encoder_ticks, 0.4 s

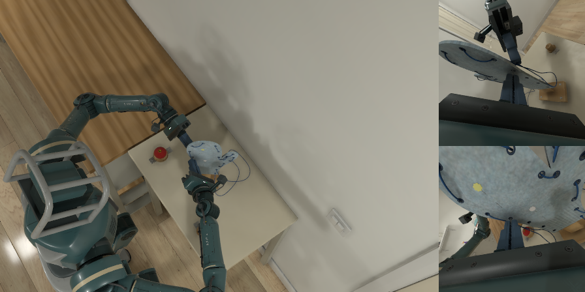R joints 95 41 -104 111 -33 11 -12, 458 45 224, 18 94 -30, 62 -35 -70, 2. L joints 42 47 -34 107 -69 56 -117, 481 92 225, 20 -93 -30, -36 21 -91, 1. Torso joints 404. Base. Camera 205 -553 1754, 22 36 -91, 89 -45 3
3132,2513,861,3306,1674,2173,1910,2,2530,2582,1660,3263,1258,2680,720,1,404,0,0,2048

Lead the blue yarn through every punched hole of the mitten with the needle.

3132,2513,861,3306,1674,2174,1910,17,2530,2582,1661,3262,1259,2681,718,0,404,0,0,2048
